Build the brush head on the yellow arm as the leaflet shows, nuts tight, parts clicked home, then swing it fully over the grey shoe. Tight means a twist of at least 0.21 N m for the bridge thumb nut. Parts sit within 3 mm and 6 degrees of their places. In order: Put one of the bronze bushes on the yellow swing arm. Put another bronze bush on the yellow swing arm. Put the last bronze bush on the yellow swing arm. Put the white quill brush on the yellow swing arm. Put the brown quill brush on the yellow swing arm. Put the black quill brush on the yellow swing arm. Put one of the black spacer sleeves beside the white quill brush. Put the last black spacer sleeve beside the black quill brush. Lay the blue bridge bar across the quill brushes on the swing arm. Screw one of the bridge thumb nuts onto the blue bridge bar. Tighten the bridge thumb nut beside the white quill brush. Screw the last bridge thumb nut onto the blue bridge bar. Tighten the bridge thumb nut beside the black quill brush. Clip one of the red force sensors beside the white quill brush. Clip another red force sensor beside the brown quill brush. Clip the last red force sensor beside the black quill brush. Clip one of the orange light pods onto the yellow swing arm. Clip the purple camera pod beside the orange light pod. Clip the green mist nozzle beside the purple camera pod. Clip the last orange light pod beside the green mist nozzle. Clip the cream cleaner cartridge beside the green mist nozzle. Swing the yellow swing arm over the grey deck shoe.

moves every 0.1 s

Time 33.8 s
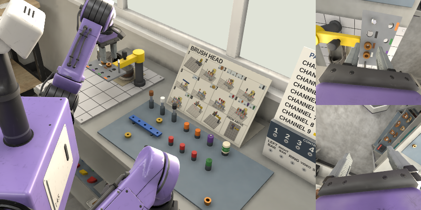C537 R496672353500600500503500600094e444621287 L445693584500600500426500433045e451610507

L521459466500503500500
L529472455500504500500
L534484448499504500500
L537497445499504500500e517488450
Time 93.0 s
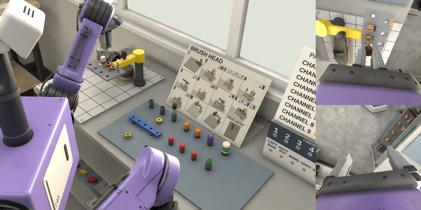C537 R496672353500600500503500600094e444620287 L442681587500600500426500433018e451609505

L501501500
L501503500
L500505500
L500507500
L500507500
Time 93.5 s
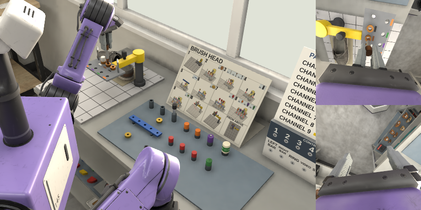C537 R496672353500600500503500600094e444620287 L442683587500600500426500433018e451609506

L500507500
L500507500
L500507499
L500507500
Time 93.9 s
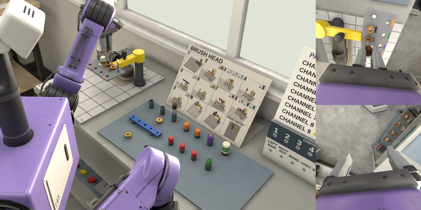C537 R496672353500600500503500600094e444620287 L442685587500600500426500433018e452610506

L500506500
L499506500
L499506499
L500507499
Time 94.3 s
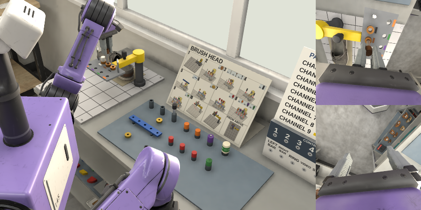C537 R496672353500600500503500600094e444620287 L442688587500600500426500433018e452610507

L500507500
L500507500
L500507500
L500507500
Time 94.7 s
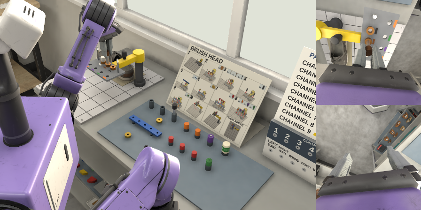C537 R496672353500600500503500600094e444620287 L442690587500600500426500433018e452611507

L500507500
L500507500
L500507500
L500506500
